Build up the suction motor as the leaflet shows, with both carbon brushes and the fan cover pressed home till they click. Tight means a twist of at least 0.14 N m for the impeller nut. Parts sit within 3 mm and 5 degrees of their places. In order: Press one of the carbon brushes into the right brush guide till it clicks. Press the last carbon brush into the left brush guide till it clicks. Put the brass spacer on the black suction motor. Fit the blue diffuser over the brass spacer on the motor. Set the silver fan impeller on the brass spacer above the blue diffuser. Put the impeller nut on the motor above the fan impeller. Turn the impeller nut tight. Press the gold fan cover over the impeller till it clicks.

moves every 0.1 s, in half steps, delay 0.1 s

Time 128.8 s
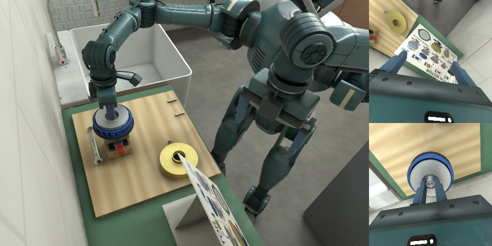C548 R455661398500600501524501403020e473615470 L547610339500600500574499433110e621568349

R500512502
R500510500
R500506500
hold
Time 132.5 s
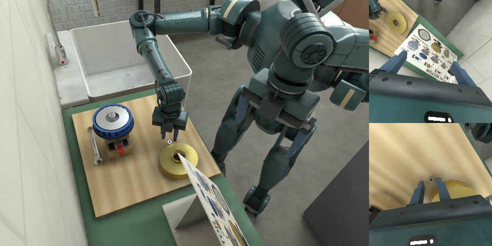C548 R501699406500600500599500486030e473631475 L547610339500600500574499433110e621568349

R500526500500496500500
R498514500
hold
R500500500
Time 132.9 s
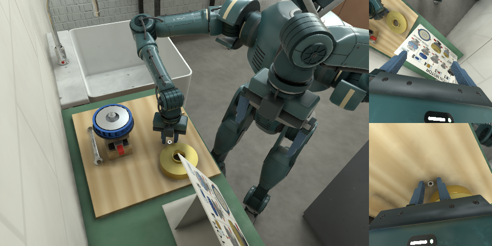C548 R501704406500600501599500490030e474633474 L547610339500600500574499433110e621568349

hold
R500500502500500500470
hold
R500500500
hold
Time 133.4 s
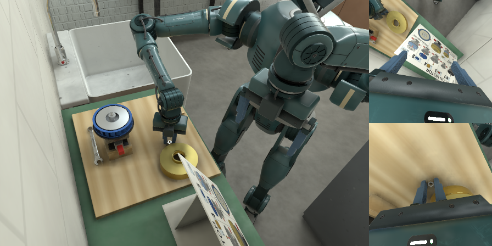C548 R501704406500600500599500490014e474633474 L547610339500600500574499433110e621568349

hold
hold
R500496500
R496476499500492500500
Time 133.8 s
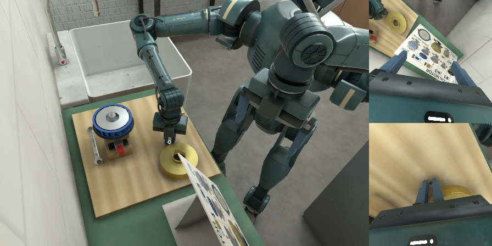C548 R501704406500600500599500490012e474633474 L547610339500600500574499433110e621568349

R492452498500478500500
R482430496500452500500e497462505
R475418494500428500500e497456505
R469416493500416498500e496456507
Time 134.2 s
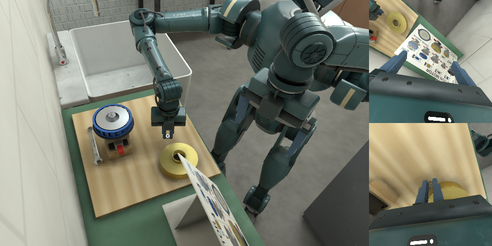C548 R498693406500600500599500514012e473629475 L547609339500600500574499433110e621567349

R466420494500412498500
R465418494500410500500
R466420494500408500500
R466420494500408500500
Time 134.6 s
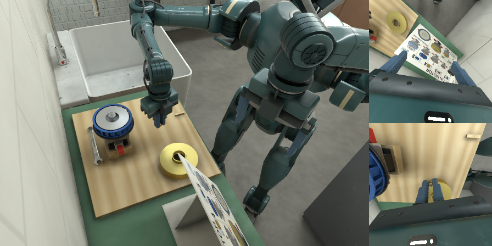C548 R491676404500600500571500571012e473621477 L547610339500600500574500433110e621568349

R467424492500410500500e502466500
R461428491500410500500
R453436491500408500500
R443448490500408500500
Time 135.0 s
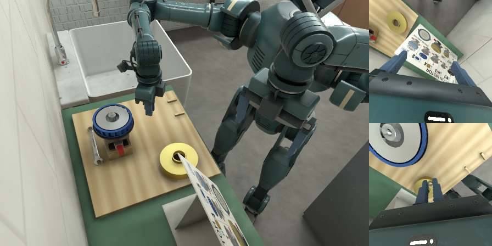C548 R483660403500600500513500599012e473614477 L547610339500600500574499433110e621568349

R433462488500410500500
R421478485500412500500
R415492486500416500500e502494482
R421504487498428500500
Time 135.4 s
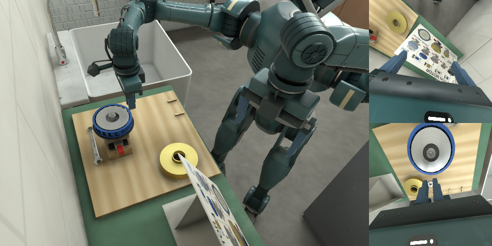C548 R468653400501600501451500587012e473613474 L547610339500600500574499433110e621568349

R435510489498442501500
R457518492500462502500
R477520494500478502500
R490514498
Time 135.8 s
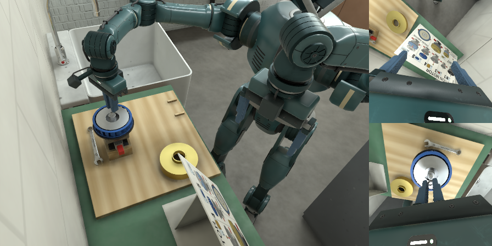C548 R456655398500600500423500564012e474613470 L547610339500600500574499433110e621568349

hold
hold
R500502500
hold
hold
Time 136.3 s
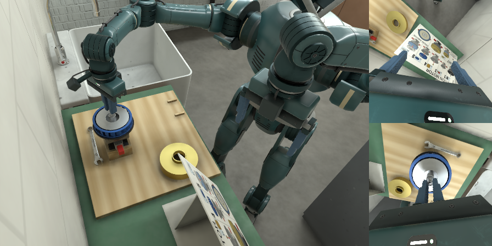C548 R456656398500600500422500562012e473614470 L547610339500600500574499433110e621568349

hold
R500500498
hold
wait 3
R500504500
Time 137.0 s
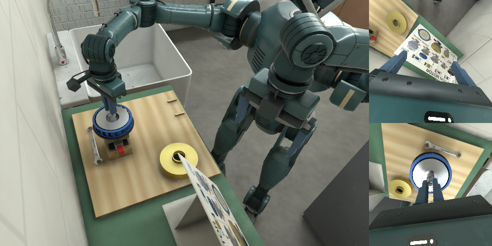C548 R456657398500600500422500562012e474614470 L547610339500600500574499433110e621568349

R500508500
R500512500
R500512500
R500510500
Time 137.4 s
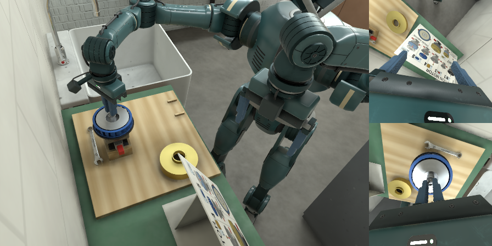C548 R456658398500600500422500562012e473615470 L547610339500600500574499433110e621568349

R500510500
hold
hold
hold
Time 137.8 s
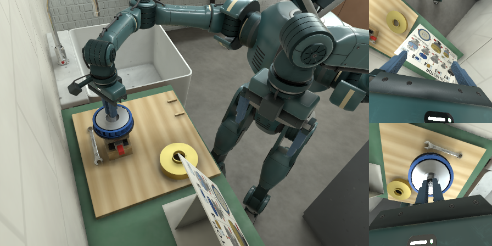C548 R456660398500600500422500562012e473616470 L547610339500600500574499433110e621568349

R500500502500542500500
R500500502500586500500
R500500502500608500500e500492500
R500500502500608500500
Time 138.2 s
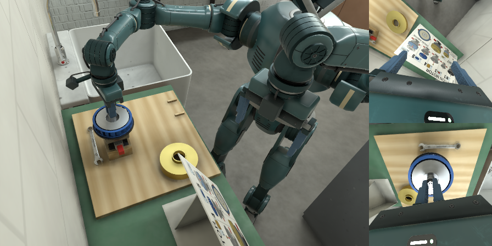C548 R456660398500600500452500587012e473616470 L547610339500600500574499433110e621568349

R500500502500608500500
R500500502500608500500
R500500502500606500500
R500500502500608500500e500492500
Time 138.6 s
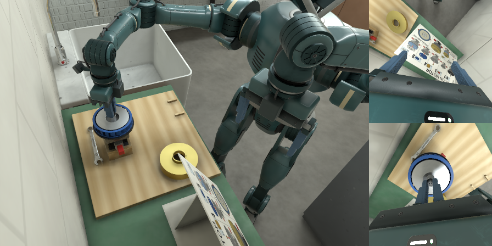C548 R456660398499600499527501596012e473615471 L547610339500600500574499433110e621568349

R500500502500608498500
R501500502500608500500
R501500502500608500500
R501500502500606500500
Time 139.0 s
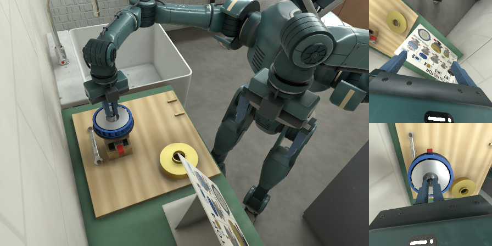C548 R456660398499600499587501549012e473615471 L547610339500600500574499433110e621568349

R501500502500606498500e500496500
R501500502500608498500
R502500500502608500500
R502500500502606500500e501494496
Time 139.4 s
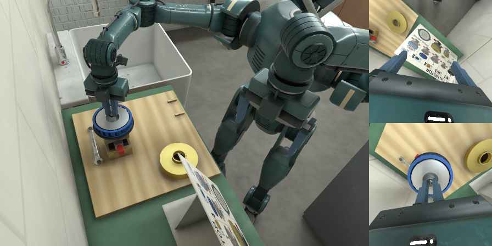C548 R456660398499600499596500473012e473614471 L547610339500600500574499433110e621568349

R502500500500608498500
R500500500500610500500
R500500500500608500500
R500500500500606500500e500494498
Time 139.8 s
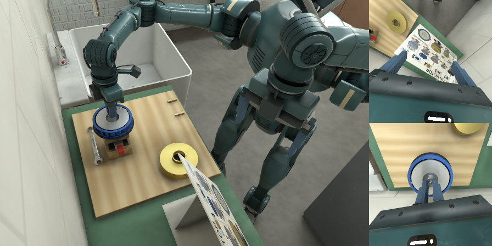C548 R456660398499600500549500413012e473614471 L547610339500600500574499433110e621568349

R500500500500606500500
R500500500500608500500
R500500500500608500500
R500500500500608500500e500492498
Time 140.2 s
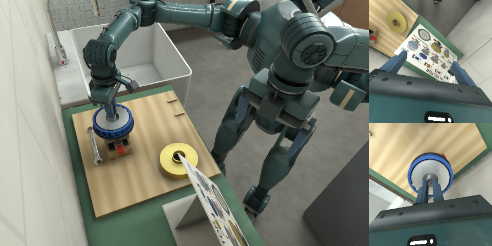C548 R456660398500600500465500406012e473614471 L547610339500600500574499433110e621568349

R500500500500606500500
R500500500500608500500
R500500500500608500500
R500500500500600500500e500498500
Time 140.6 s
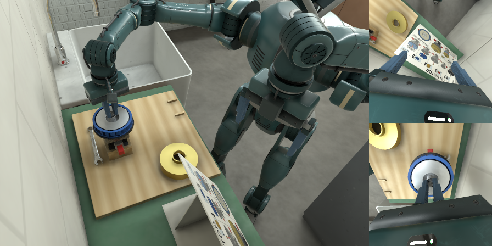C548 R456660398500600500414500449012e474613471 L547610339500600500574499433110e621568349

R500500502500564500500
R500500502500524500500
hold
hold
